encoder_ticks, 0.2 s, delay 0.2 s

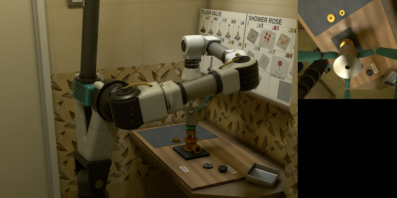R joints 108 18 -87 92 -79 96 -36, 483 58 181, 0 0 -100, 36 -93 0, 50, tips 0 -31 174, 28 16 175, -26 16 175. Torso joints 268. Camera -503 -1278 727, 49 83 -27, 86 -51 -2
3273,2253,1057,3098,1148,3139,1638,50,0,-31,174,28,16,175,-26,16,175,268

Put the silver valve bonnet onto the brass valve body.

3251,2250,1046,3088,1148,3135,1629,35,0,-19,170,10,6,168,-11,8,169,268
